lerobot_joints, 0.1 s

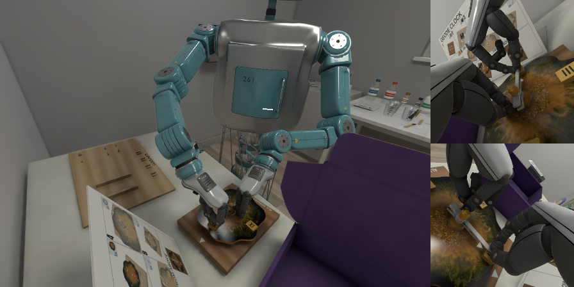R joints 71 12 -75 43 95 -47 -50, 617 -51 866, 5 5 -100, 41 91 6, 0, tips 16 42 121, 23 50 122, 6 43 71. L joints 39 13 -54 87 -1 -53 45, 563 11 854, 28 -11 -95, -91 27 -30, 0, tips 9 -49 121, 19 -44 123, 7 -44 68. Torso joints 339. Base. Camera 953 16 1288, -85 -18 -50, -24 97 5
{"right_j1.pos": 71.0, "right_j2.pos": 12.0, "right_j3.pos": -74.7, "right_j4.pos": 43.5, "right_j5.pos": 95.5, "right_j6.pos": -47.3, "right_j7.pos": -49.7, "right_grip.pos": 0, "right_thumb_x.pos": 16.4, "right_thumb_y.pos": 41.5, "right_thumb_z.pos": 121.4, "right_index_x.pos": 22.6, "right_index_y.pos": 50.2, "right_index_z.pos": 122.4, "right_middle_x.pos": 6.3, "right_middle_y.pos": 43.4, "right_middle_z.pos": 71.0, "left_j1.pos": 38.8, "left_j2.pos": 12.9, "left_j3.pos": -54.2, "left_j4.pos": 87.2, "left_j5.pos": -0.5, "left_j6.pos": -53.1, "left_j7.pos": 45.0, "left_grip.pos": 0, "left_thumb_x.pos": 8.8, "left_thumb_y.pos": -49.1, "left_thumb_z.pos": 120.6, "left_index_x.pos": 19.5, "left_index_y.pos": -43.7, "left_index_z.pos": 123.2, "left_middle_x.pos": 6.6, "left_middle_y.pos": -43.6, "left_middle_z.pos": 67.6, "t1.pos": 338.7, "forward.pos": 0.0, "left.pos": 0.0, "turn_left.pos": 0.0}

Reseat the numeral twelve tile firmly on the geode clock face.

{"right_j1.pos": 70.8, "right_j2.pos": 11.3, "right_j3.pos": -74.6, "right_j4.pos": 42.2, "right_j5.pos": 95.8, "right_j6.pos": -47.5, "right_j7.pos": -50.7, "right_grip.pos": 9, "right_thumb_x.pos": 14.4, "right_thumb_y.pos": 29.5, "right_thumb_z.pos": 125.4, "right_index_x.pos": 13.6, "right_index_y.pos": 65.2, "right_index_z.pos": 126.4, "right_middle_x.pos": 6.3, "right_middle_y.pos": 43.5, "right_middle_z.pos": 74.4, "left_j1.pos": 38.6, "left_j2.pos": 12.6, "left_j3.pos": -54.6, "left_j4.pos": 85.0, "left_j5.pos": -0.5, "left_j6.pos": -52.3, "left_j7.pos": 44.9, "left_grip.pos": 0, "left_thumb_x.pos": 14.8, "left_thumb_y.pos": -48.8, "left_thumb_z.pos": 121.6, "left_index_x.pos": 19.4, "left_index_y.pos": -41.4, "left_index_z.pos": 122.1, "left_middle_x.pos": 6.6, "left_middle_y.pos": -43.5, "left_middle_z.pos": 67.0, "t1.pos": 337.8, "forward.pos": -0.1, "left.pos": -0.1, "turn_left.pos": 0.0}
